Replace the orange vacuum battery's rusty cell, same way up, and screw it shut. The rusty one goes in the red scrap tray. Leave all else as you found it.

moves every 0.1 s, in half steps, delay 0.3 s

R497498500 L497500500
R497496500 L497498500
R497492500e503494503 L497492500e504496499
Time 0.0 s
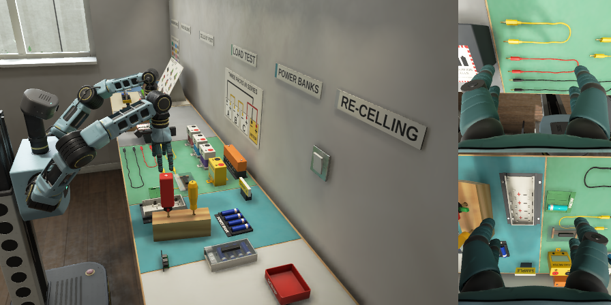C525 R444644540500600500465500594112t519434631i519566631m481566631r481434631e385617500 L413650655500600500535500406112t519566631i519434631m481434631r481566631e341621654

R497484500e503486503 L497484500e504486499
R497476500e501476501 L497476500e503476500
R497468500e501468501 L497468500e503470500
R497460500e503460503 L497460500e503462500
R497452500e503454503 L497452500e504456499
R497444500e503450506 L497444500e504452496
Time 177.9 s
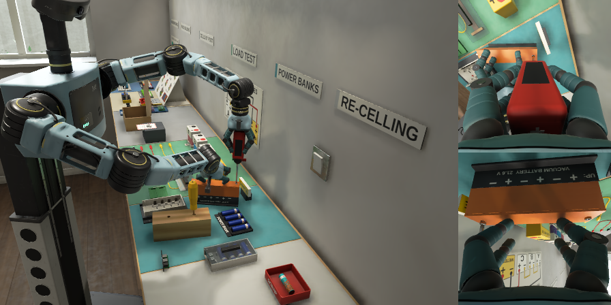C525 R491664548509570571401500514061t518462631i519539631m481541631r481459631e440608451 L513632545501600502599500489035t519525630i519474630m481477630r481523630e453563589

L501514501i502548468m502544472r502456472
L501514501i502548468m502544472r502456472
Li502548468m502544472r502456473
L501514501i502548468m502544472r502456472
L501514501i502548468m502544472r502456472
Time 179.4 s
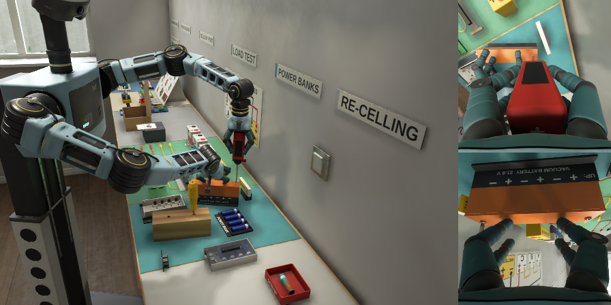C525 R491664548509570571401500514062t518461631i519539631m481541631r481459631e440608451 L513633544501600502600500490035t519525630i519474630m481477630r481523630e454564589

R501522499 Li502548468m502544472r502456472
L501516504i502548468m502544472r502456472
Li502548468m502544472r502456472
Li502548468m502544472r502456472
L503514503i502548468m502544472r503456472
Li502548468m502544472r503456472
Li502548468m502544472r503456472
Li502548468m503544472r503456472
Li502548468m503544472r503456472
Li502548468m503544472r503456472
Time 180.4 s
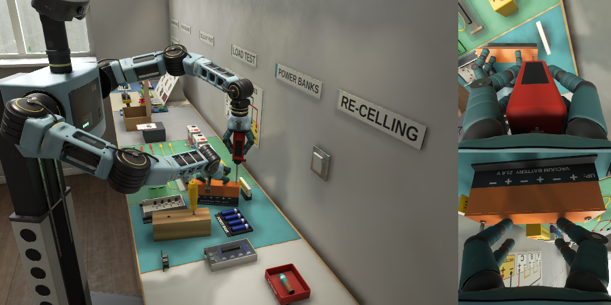C525 R491664548509570571401499514062t518461631i519539631m481541631r481459631e440608451 L513633545501600503600499491035t519525630i519474630m481477630r481523630e454564589

Li502548468m503544472r503456472
Li502548468m503544472r503456472
L503514503500502500500i502548468m503544472r503456472
L503508503500494500500i502548468m503544472r503456472
L503502503500490500500i502548468m503544472r503456472
L503490503500488500500i502548468m503544472r503456472
L501470501500492500500i502548468m503544472r503456472
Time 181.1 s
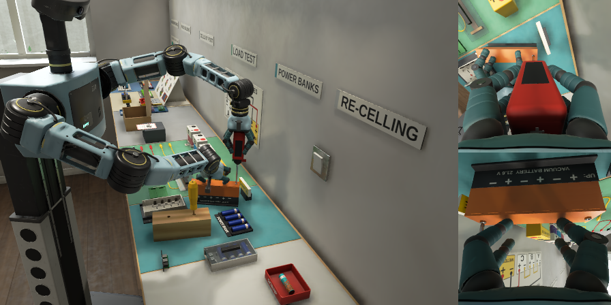C525 R491664548509570571401499514062t518461631i519539631m481541631r481459631e440608451 L513633545501600503600499491035t519525630i519474630m481477630r481523630e454564589

L501440501i503548468m503544472r503456472
R497520500 L499430501500498500500i503548468m503544472r503456472
R497518500 L499450501i503548468m503544472r503456472
Li503548468m503544472r503456472
Li503548468m503544472r503456472
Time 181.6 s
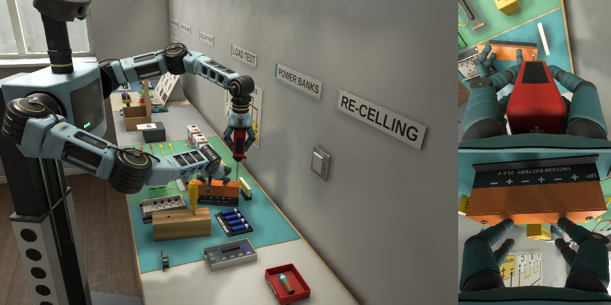C525 R492664548509570571401499514062t518463631i519541630m481541631r481459631e440608451 L513628545501600503600499498035t519525630i519474630m481476630r481523630e453561590

R499520499 L500498500i503548468m503544472r503456472
R499520499499500499500 L500498500i503548468m503544472r503456472
R499516499i500501501 L500488500i503548468m503544472r503456472
R497508497t501495501i500502501m500501500r500499500 L500466500i503548468m503544472r503456472
R497494491i500503501m500502500r500498500 L500442500i503548468m503544472r503456472
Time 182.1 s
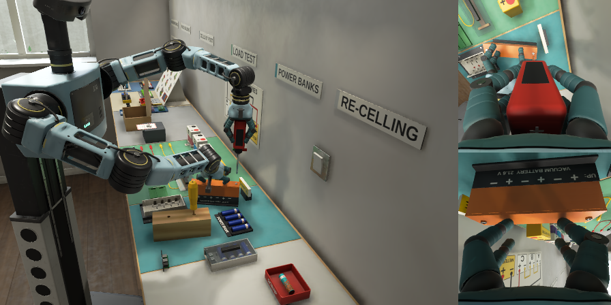C525 R492664548509570571401499514062t518462631i519540630m481541631r481459631e440608451 L513622545500600503600500498035t519525630i519474630m481476630r481523630e452559590

R497470480t501495500i500504500m500503500r500497500 L500424500i503548468m503544472r503456472
R495436472t501496500m500502500 L496418499i503548468m503544472r503456472
R493396470504498499500 L494414497i503548468m503544472r503456472
R492372469510498499500t500499500 L483426497i503548468m503544472r503456472
R492364460521496499500 L459460501500504500500i503548468m503544472r503456472
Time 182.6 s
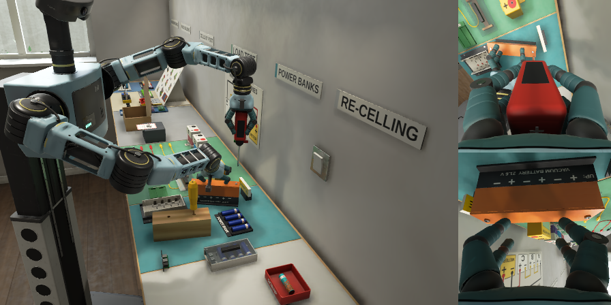C525 R492662546510571570401500514070t518457631i519543631m481543631r481457631e440606449 L514612546500600502600500498035t519525630i519474630m481476630r481523630e451556589

R492382443535494496500 L433502503500506497500i503548468m503544472r503456472
R491424425551490495500 L411540506500508497500i503548468m503544472r503456472
R493464421554490492500 L405558506500508497500i503548468m503544472r503456472e472498569
R494490442538494493500 L414560503500508500500i503548468m503544472r503456472e477504553
R496496482 L435546502i503548468m503544472r503456472e484504535
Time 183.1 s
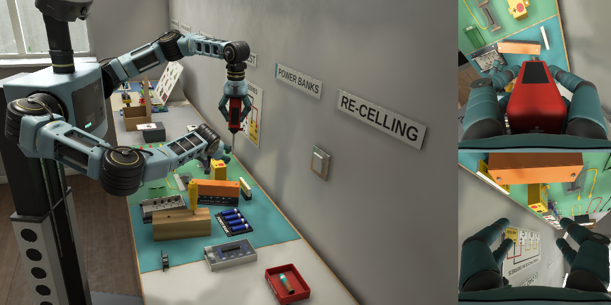C525 R491635537509560580401500512072t519456631i519544631m481544631r481456631e440599434 L507603546502600502600498496035t519525630i519474630m481476630r481523630e448550593

R500494528 L462526504i503548468m503544472r503456472
R503492558 Li503548468m503544472r503456472
R505490571 Li503548468m503544472r503456472
R502490565 Li503548468m503544472r503456472
R499490548 Li503548468m503544472r503456472
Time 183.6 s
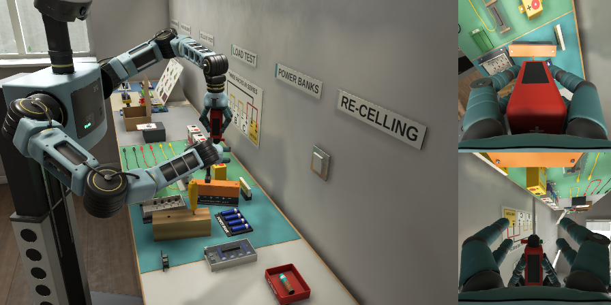C525 R490632531508541591400501508072t519456631i519544631m481544631r481456631e432608426 L492613546503600503600498492035t519525630i519474630m481476630r481523630e443550605

R494492531 Li503548468m503544472r503456472
R483496517 Li503548468m503544472r503456472
R474498505 Li503548468m503544472r503456472
R470498501 Li503548468m503544472r503456472
R473498501501500501500r500501500 Li503548468m503544472r503456472
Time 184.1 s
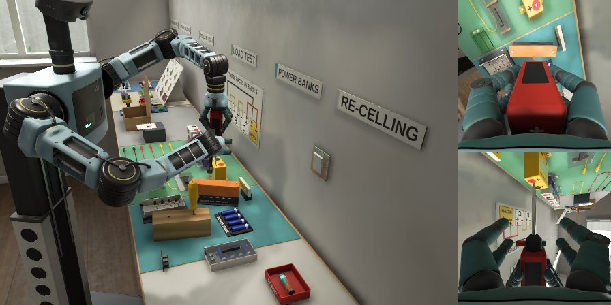C525 R491630543508542591400501508072t519456631i519544631m481544631r481456631e437607435 L492613547502600502600498492035t519525630i519474630m481476630r481523630e443550605

Rr500505500 Li503548468m503544472r503456472
Li503548468m503544472r503456472
Li503548468m503544472r503456472
R501498499r500504500 Li503548468m503544472r503456472
R516498496r500505500 Li503548468m503544472r503456472
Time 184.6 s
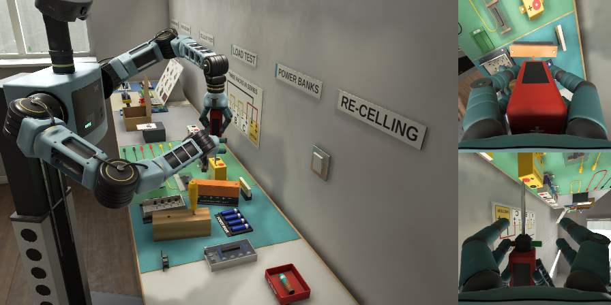C525 R487630544508541591400500508072t519456631i519544631m481544631r481453631e436607433 L492613547502600502600498492035t519525630i519474630m481476630r481523630e443550605

R524498496 Li503548468m503544472r503456472
R524500496r500502500 Li503548468m503544472r503456472
R514500497r500499500 Li503548468m503544472r503456472
Li503548468m503544472r503456472
R499498499 Li503548468m503544472r503456472
Li503548468m503544472r503456472
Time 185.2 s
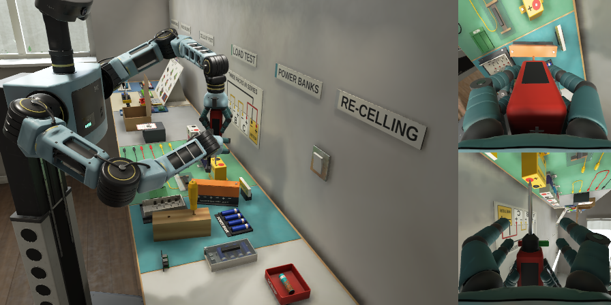C525 R490630544507541591400500508072t519456631i519544631m481544631r481457631e437607435 L492614547502600502600498492035t519525630i519474630m481476630r481523630e443550605

Li503548468m503544472r503456472
Li503548468m503544472r503456472
Li503548468m503544472r503456472
Li503548468m503544472r503456472
L494496497i503548468m503544472r503456472
Li503548468m503544472r503456472
Li503548468m503544472r503456472
L496496499i503548468m503544472r503456472
Li503548468m503544472r503456472
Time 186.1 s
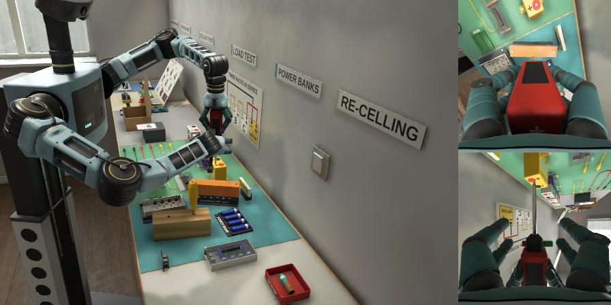C525 R492630544508541591400500508072t519456631i519544631m481544631r481456631e437607435 L492614547502600502600498492035t519525630i519474630m481476630r481523630e443550605

Li503548468m503544472r503456472
R497498497 Li503548468m503544472r503456472
R495502477 Li503548468m503544473r503456472
R494508450 Li503548468m503544473r503456472
R491510428 L496496499i503548468m503544472r503456472
R490502418 Li503548468m503544472r503456472
R492456435 Li503548468m503544473r503456472
R495402466 Li503548468m503544473r503456472
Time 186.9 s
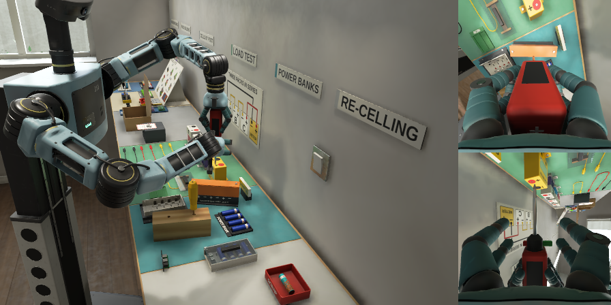C525 R491630540508541591400500508072t519456631i519544631m481544631r481456631e436607433 L492613547502600502600498492035t519525630i519474630m481476630r481523630e443550605

R497360489 Li503548468m503544473r503456472
R497344497 Li503548468m503544473r503456472
R493358470 Li503548468m503544473r503456472
R491380433 L496498499499502499500i503548468m503544472r503456471
R487422389 L478498474500516500500i503548468m503544472r503456471
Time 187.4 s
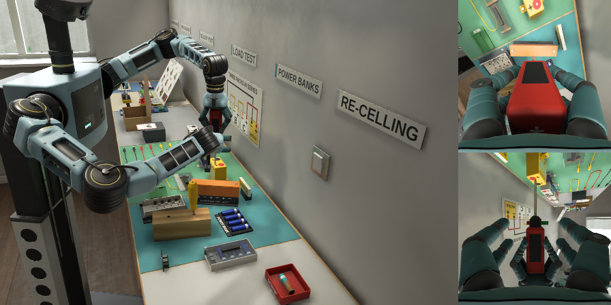C525 R491618528508541591400500509072t519456631i519544631m481544631r481456631e433602423 L492613546502600502600498492035t519525630i519474630m481476630r481523630e443550605

R485460361 L454500444500538500500i503548468m503544473r503456472
R483488344 L431508411500560500500i503548468m503544473r503456472
R483498339 L413518390500576500500i503548468m503544473r503456472
R484500337 L401524381500584500500i503548468m503544472r503456471
R484502340 L399528378500586500500i503548468m503544472r503456471e527500427
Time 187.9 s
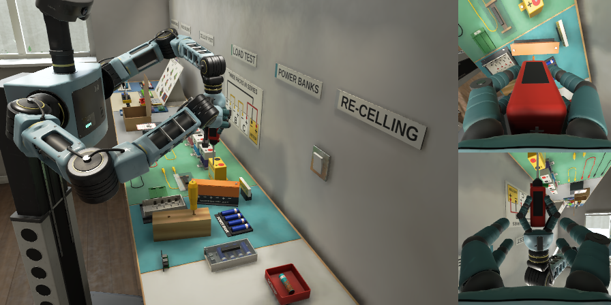C525 R489595513508542591400500509072t519456631i519544631m481544631r481456631e429592413 L489614543502600502598498483035t519525630i519474630m481476630r481523630e443550604

R485514344 L399530378497588500500i503548468m503544473r503456472e527504416
R485530353 L399532378497588500500i503548468m503544473r503456472e525508406
R489570388 L401534384499586501500i503548468m503544473r503456472e523516400
R493612432 L407540390500580500500i503548468m503544472r503456471e517522397
R496642473 L428546417497562500500i503548468m503544472r503456471e513528415
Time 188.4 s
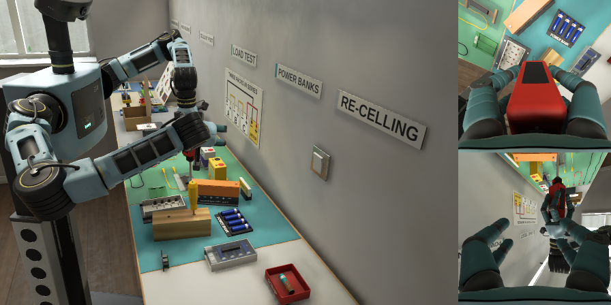C525 R486594477508541591400501509072t519456631i519544631m481544631r481456631e412592399 L468619517504600500570498428035t519525630i519474630m481476630r481523630e448550590

R497648494 L454552447497540500500i503548468m504544473r503456472e509528444
R497628503 L476540478497520500500i503548468m504544473r503456472
R497602506 Li503548468m504544473r504456472
R497562503 L496504501i503548468m504544472r504456471
Li503548468m504544472r504456471
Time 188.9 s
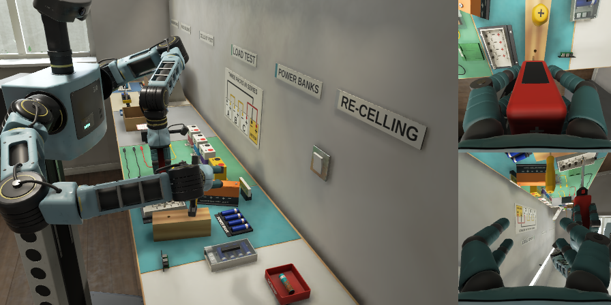C525 R485618461507540591400500508072t519456631i519544631m481544631r481456631e405597397 L451629495503600499522498403035t519525630i519474630m481476630r481523630e452554570

Li503548468m504544472r504456471
Li503548468m504544473r504456472
Lt498468486i503548468m504544473r504456472
Li503548468m504544472r504456471
Li503548468m504544472r504456471
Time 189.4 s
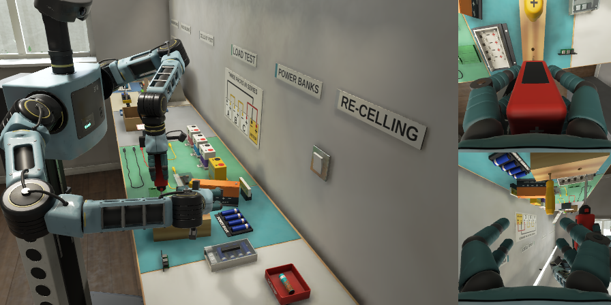C525 R485632461508541591400500508072t519456631i519544631m481544631r481456631e405601398 L450632494503600498519497402035t519525630i519474630m481476630r481523630e452555569

R497498506 Lt499468486i503548468m504544472r504456471
R497498506 L497498506i503548468m504544472r504456471
R497498506 Li503548468m504544472r504456471
Li503548468m504544472r504456471
L499496504i503548468m504544472r504456471
Li503548468m504544472r503456471
Li503548468m503544472r503456471
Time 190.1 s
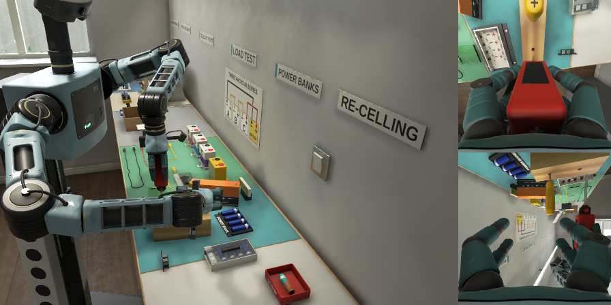C525 R485632461508541591400500508072t519456631i519544631m481544631r481456631e405601398 L450632494503600498519497402035t518525630i519474630m481476630r481523630e452555569

L501498504i503548468m503544472r503456471
L514504506500498500500i503548468m503544472r503456471
L524510507501496501500i503548468m503544472r503456471
L523518506i503548468m503544472r503456471
L514522506i503548468m503544473r503456471
L504522504i503548468m503544473r503456471
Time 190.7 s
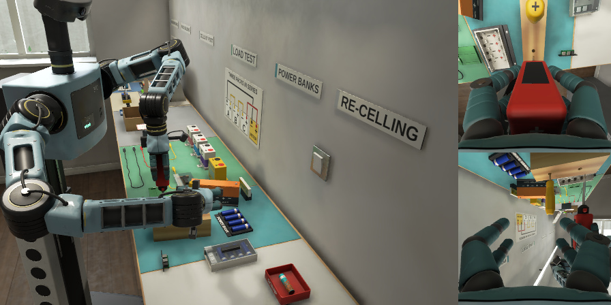C525 R485632461508541591400500508072t519456631i519544631m481544631r481456631e405601398 L451633495503600498520497402035t518525630i519474630m481476630r481523630e452556569

L499516501i503548468m503544473r503456471
Li503548468m503544472r503456471
Li503548468m503544472r503456471
L497498503i503548468m503544472r503456471
Li503548468m503544473r503456471
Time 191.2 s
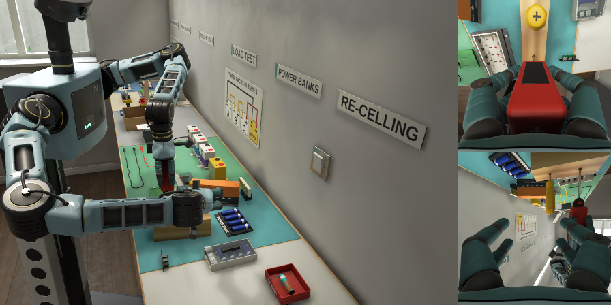C525 R485632461508541591400500508072t519456631i519544631m481544631r481456631e405601398 L454638495502600498521498402035t518525630i519474630m481476630r481523630e453559569

Li503548468m503544473r503456471
L497502503i503548468m503544473r503456471
L497522503i503548468m503544472r503456471
L497540503i503548468m503544472r503456471
L497552503i503548468m503544473r503456471
L499552504i503548468m503544473r503456471
L497546503i503548468m503544473r503456471
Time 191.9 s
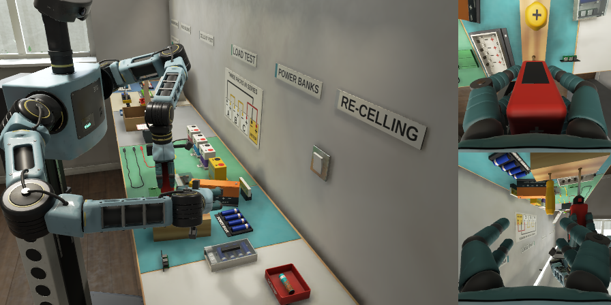C525 R485632461508541591400500508072t519456631i519544631m481544631r481456631e405601398 L454640495503600498521498402035t518525630i519474630m481476630r481523630e454559569

L497534503i503548468m503544473r503456471
L497522503i503548468m503544472r503456471
L497514503i503548468m503544473r503456471
Li503548468m503544473r503456471
Li503548468m503544473r503456471
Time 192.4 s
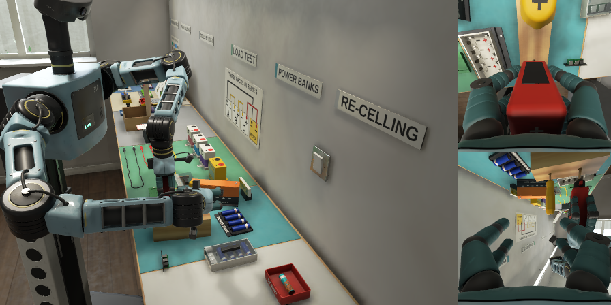C525 R485632461508541591400500508072t519456631i519544631m481544631r481456631e405601398 L454651495502600498521498402035t518525630i519474630m481476630r481523630e455565566

Li503548468m503544473r503456471
Li503548468m503544473r503456471
Li503548468m503544473r503456471
L500500503t499478493i502535484m502532486r502468485
Lt500495499i501509498m501508498r501492498
Lt500502500i500498500m500499500r500502500
Lt500503500i500497500m500497500r500503500
Lt500506500i500494500m500494500r500508500
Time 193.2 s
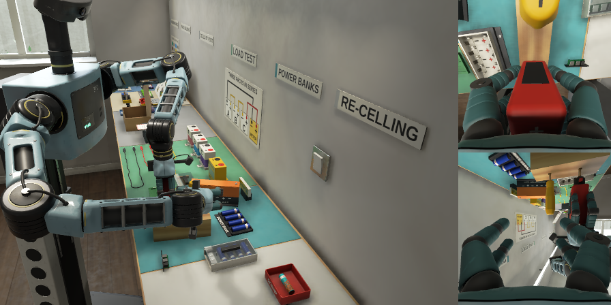C525 R485632461508541591400500508072t519456631i519544631m481544631r481456631e405601398 L454652495503600498521498402035t518525631i519474630m481476630r481523630e455566566

Lt500513500i500487500m500486500r500515500
Lt500511500i500489500m500486500r500515500
Lt500507500i500493500m500491500r500509500
Lt500501500i500498500r500503500
hold
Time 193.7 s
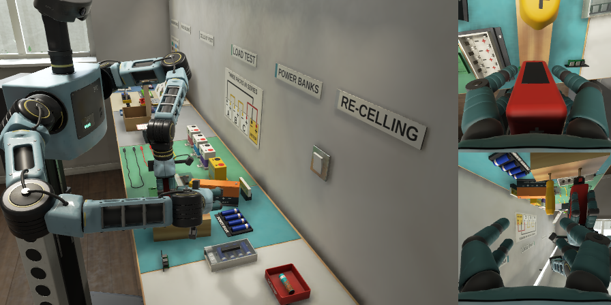C525 R485632461508541591400500508072t519456631i519544631m481544631r481456631e405601398 L454653495503600498521498402054t519536631i519465631m481467631r481534631e455566566

Lr500499500
hold
L497500503
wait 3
L499474501t500498500i500504500m500504500r500496500
L499448501t500490499i500515499m500515499r500485499
L499428501t500494500i500508500m500509500r500492500
L497422503t500501500i500499500m500499500r500501500
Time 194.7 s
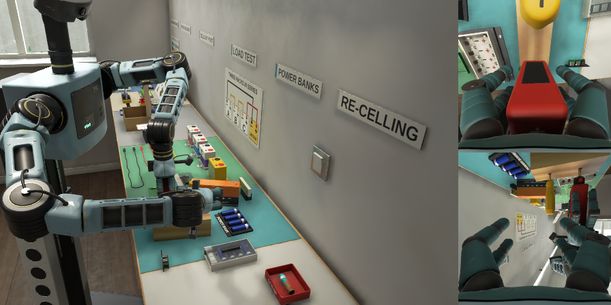C525 R485632461508541591400500508072t519456631i519544631m481544631r481456631e405601398 L454652495503600498521498402062t519539631i519461631m481461630r481539631e455566566

L497420503t500504501m500494501
L497420503
L499420501e489462508
L503422506
L517434526503504500500
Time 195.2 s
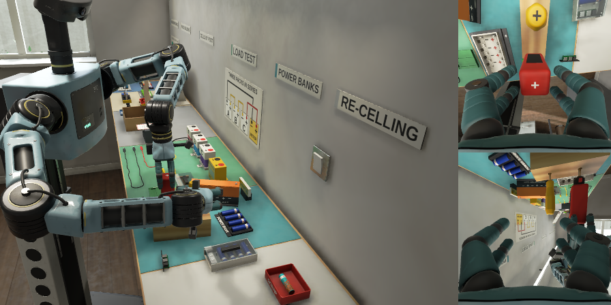C525 R485632461508541591400500508072t519456631i519544631m481544631r481456631e405601398 L454636495503600498521497402054t519536631i519465631m481465631r481534631e454559569

L533450551504508501500
R499498504 L557470581506514500500
L573486604507516502500
L582496619508518500500
L583500620510518502500
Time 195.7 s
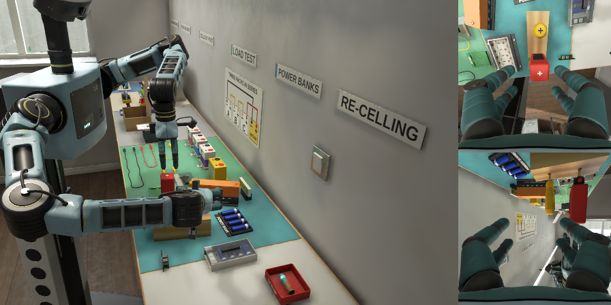C525 R485632461508541591400500508072t519456631i519544631m481544631r481456631e405601398 L458622500503600499518499402056t519536631i519464631m481464631r481536631e452552574

L585502619510520502500
L583508617510520502500
L578534609510518502500
L565566596508516500500e497532534
L550602571506512500500e505542517
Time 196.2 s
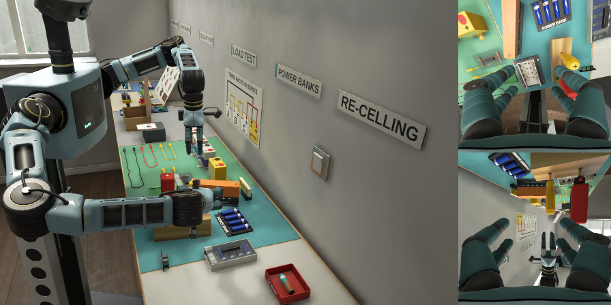C525 R485632462508541591400500508072t519456631i519544631m481544631r481456631e405601398 L477621525501600505503505400056t519536631i519464631m481464631r481536631e450555593

L533624549504508499500
L519634531503504500500
L512628524503504500500
L508608517
L505584514
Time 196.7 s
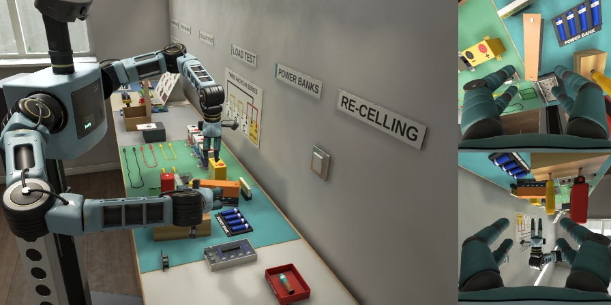C525 R485632462508541591400500508072t519456631i519544631m481544631r481456631e405601398 L490639543501600509493509401056t519536631i519464631m481464631r481536631e450563601

L500550508
L499524504
hold
hold
hold
